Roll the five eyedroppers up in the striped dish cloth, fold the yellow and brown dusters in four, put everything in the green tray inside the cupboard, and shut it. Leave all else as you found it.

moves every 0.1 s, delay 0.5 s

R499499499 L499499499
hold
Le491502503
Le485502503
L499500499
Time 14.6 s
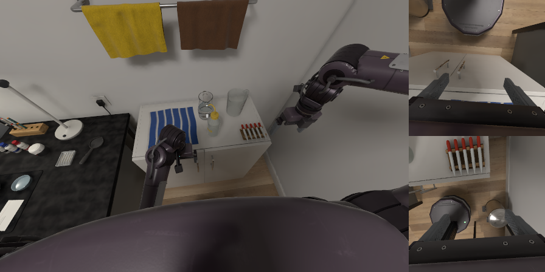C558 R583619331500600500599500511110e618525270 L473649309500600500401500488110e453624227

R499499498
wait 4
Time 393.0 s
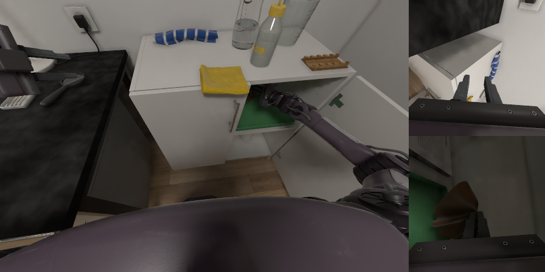C558 R562619405448521583497403523003e612585274 L417548330529553580494418557028e368547217

R498499529
R497499530500499500500
R498501529
R498503526499500500500
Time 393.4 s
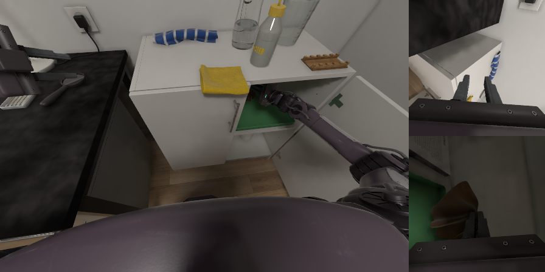C558 R562619408448520583498402522003e611586276 L417547330529553580494418557028e368547217

R498505522498500499500
R498506517497500499500
R499505510
R500507501497501500500
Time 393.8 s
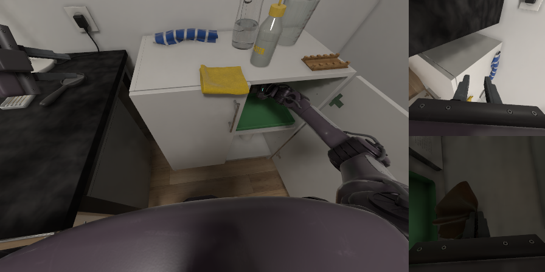C558 R561620421447519582498402522003e602587287 L417548330529553580494418557028e368547217

R501509494495500499500 L501499499
R502509490495500499500
R501508488495500500500
R500509486494500500500
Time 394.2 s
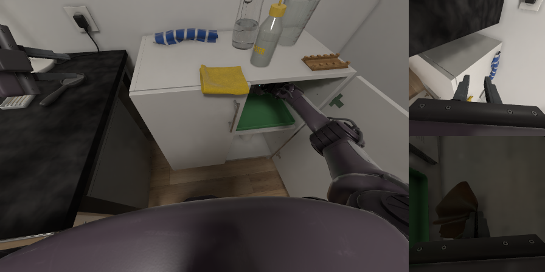C558 R560622430446523581497403525003e591583299 L417548330529553580494418557028e368547217

R501508484493500499500
R500507482493500499500
R500507481493500499500
R500508482493500499500
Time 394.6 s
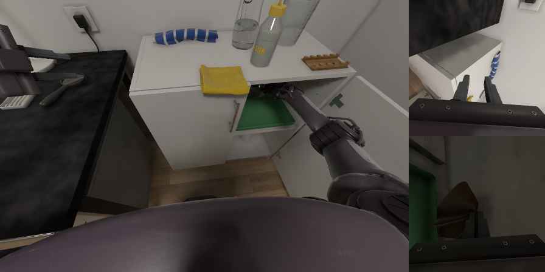C558 R561626428447529580496405531003e591583299 L417547330529553580494418557028e368547217

R500508482493499499500
R500508481493499500500
R500508481492500500500
R499508483493500499500
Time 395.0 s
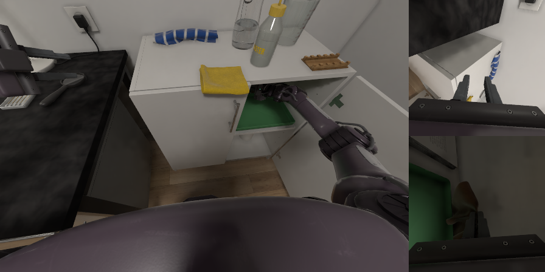C558 R561630421448537577495409541003e596584294 L417547330529553580494418557028e368547217

R500508485493500499500
R500509486493500499500
R500509487494500499500
R499509488493500499500
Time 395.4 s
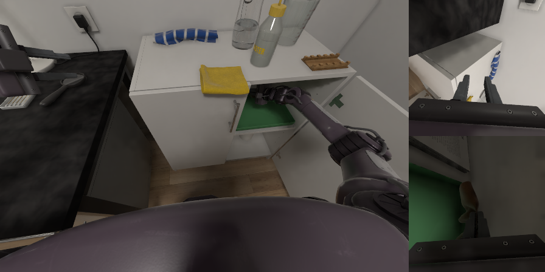C558 R561634413448546572494414551003e601584290 L417548330529553580494418557028e368547217

R499509489493500499500
R499508491495500500500
R499507492496500500500
hold
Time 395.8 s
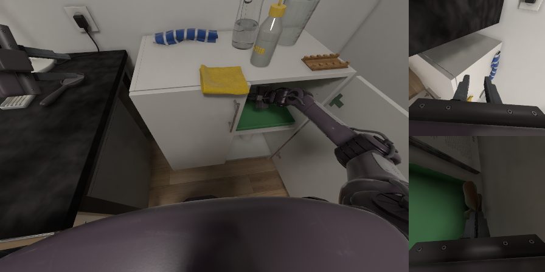C558 R560638407449554567493420560003e604583287 L417548330529553580494418557028e368547217

R500500498
hold
hold
hold
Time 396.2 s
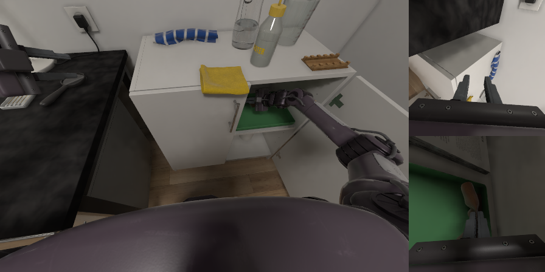C558 R560643402449560561493426567003e605583287 L417548330529553580494418557028e368547217

R500504495497500500500
R499509491495500499500
R498511490495500499500
R498511490494500499500
R499510491495500500500
R499508493496500500500
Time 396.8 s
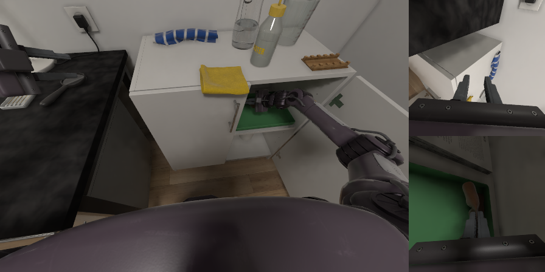C558 R560643402449561561493427568003e605583287 L417548330529553580494418557028e368547217

R498509493495499500500
R498508494496500499500
R499508495496500499500
R499507495496500500500
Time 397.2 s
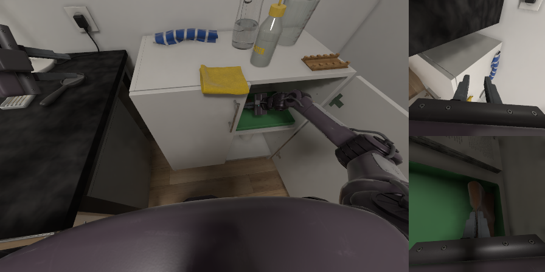C558 R559649398450567555492433574003e604583287 L417548330529553580494418557028e368547217

R500503497498500500500
hold
hold
hold
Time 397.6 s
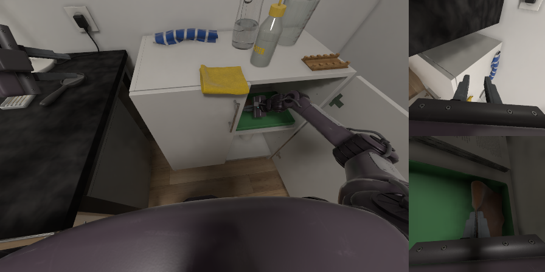C558 R559653395450570551491437578003e603583288 L417548330529553580494418557028e368547217

R500498501500500500511
R500497503500500500525
R499496504
R498496504500500500524
R499497501
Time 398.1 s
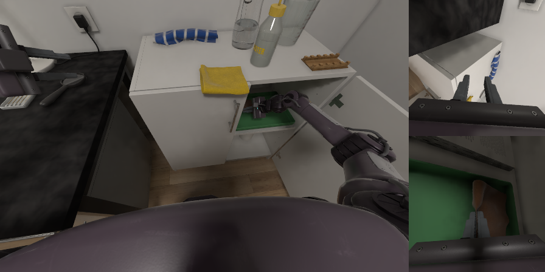C558 R559654394450572549491440579003e603584288 L417548330529553580494418557028e368547217

R501498498
R502499494
R501499492
R501499489
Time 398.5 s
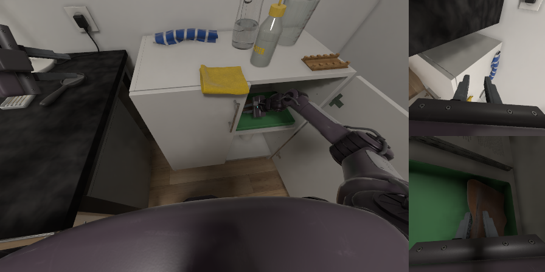C558 R558653396450572549491440579029e602583290 L417548330529553580494418557028e368547217

R502498487
R502496485
R501495486
R500497491
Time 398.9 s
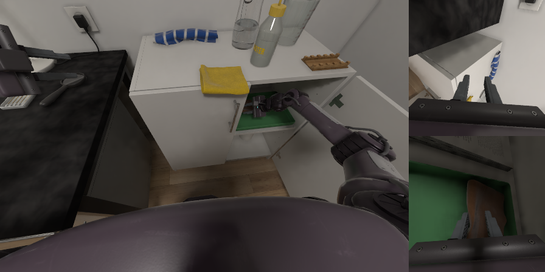C558 R559653395450572549491440579032e602583289 L417548330529553580494418557028e368547217

hold
hold
R500499499
R501497498
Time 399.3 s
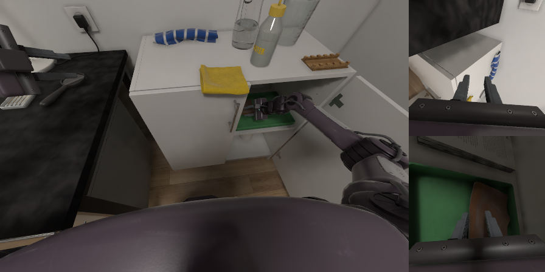C558 R559652389451572549491440579032e607583284 L417548330529553580494418557028e368547217

R504489498502501499500
R507481497504503497500
R509474494505504496500
R511471492506504495500
R511473491506505495500
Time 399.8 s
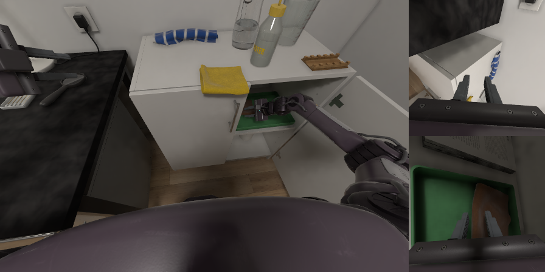C558 R559652388450572549491440579032e608582282 L417548330529553580494418557028e368547217

R510477489505505496500
R507482491504503497500
R505487493503502497500
R502493496
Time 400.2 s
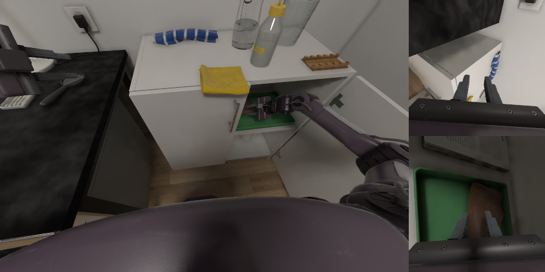C558 R562645386455571554492436577032e613579278 L417548330529553580494418557028e368547217

hold
hold
hold
hold
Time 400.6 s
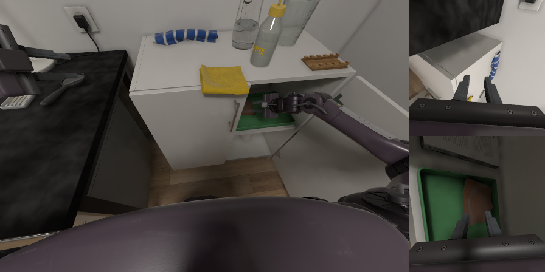C558 R566634383463569562492431572032e620573270 L417547330529553580494418557028e368547218

R504498492503502499500
R507496484506504498503
R511494475509506497500
R513492470511507496504
R513493466512507495500
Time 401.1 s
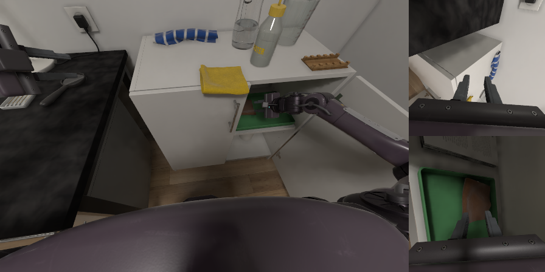C558 R567633382465569563492430571032e620571269 L417548330529553580494418557028e368547217

R513495464512507495506
R515496463513509495500
R516497462513510496500
R515498463511509497500
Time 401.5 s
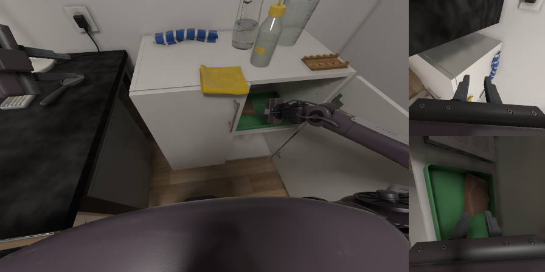C558 R571630372474562574494422563032e626560259 L417547330529553580494418557028e368547217

R514499467510508497500
R512500472509507497500
R510501477507506497503
R507501483506505498500
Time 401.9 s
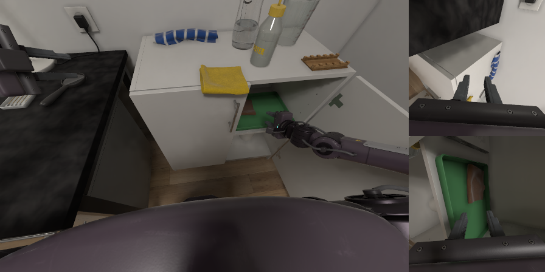C558 R577629358487550586495413550038e628548254 L417548331529553580494418557028e368547218

R505501488504504499500
R503500493
hold
R500500500501500500500
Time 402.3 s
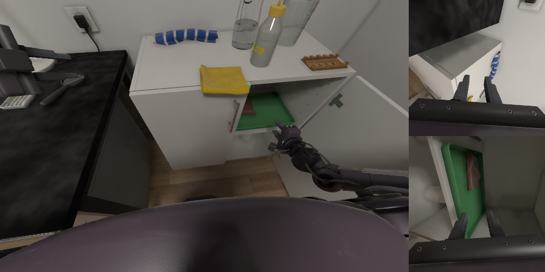C558 R582629344499538592496408538038e628546254 L417548331529553580494418557028e368547218

R500500500
hold
hold
R500498499 L500499499
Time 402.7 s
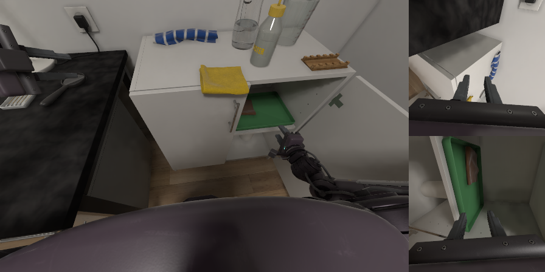C558 R584629340503534594496406534041e628550253 L417548331529553580494418557028e368547218

R500496499 L500496499
R500493500e500494499 L500493499e500493500
R500490500e500491499 L500490499e500488499
R500487500e500488500 L500487499e500486499
R500485499e500485500 L500484499e500484500
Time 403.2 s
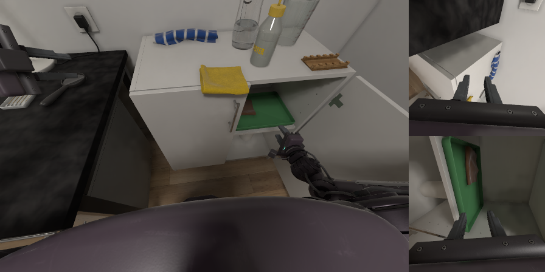C558 R584629340503534594496406534041e628551253 L417548331529553580494418557028e368547218

R500481499e500482500 L500481499e500482501
R500478499e500479500 L500478499e499482503
R500477499e500477500 L500477499e499483505
R500481499e500482500 L500481499e499484503
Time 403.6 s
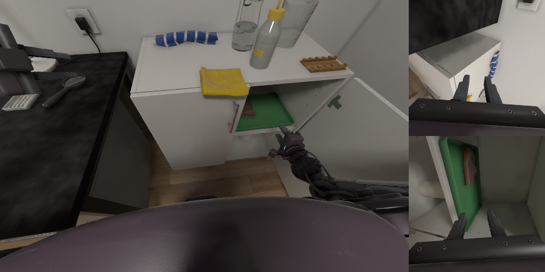C558 R584629340503534594496406534041e628550253 L417547331529553580494418557028e368547218

R500483500e500484500 L500483499e500483501
R500482500e500484500 L500482499e500482500
R500481499e500482500 L500481499e500482500
R500482499e500483500 L500482499e500482501
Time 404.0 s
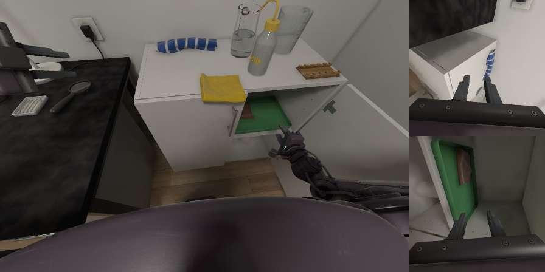C558 R584628340503534594496406534041e628549253 L417546331529553580494418557028e368546218

R500482499e500482500 L500482499e500482501
R500481499e500483500 L500481499e500482501
R500482499e500483500 L500482499e500482501
R500480500e500482500 L500481499e500482501
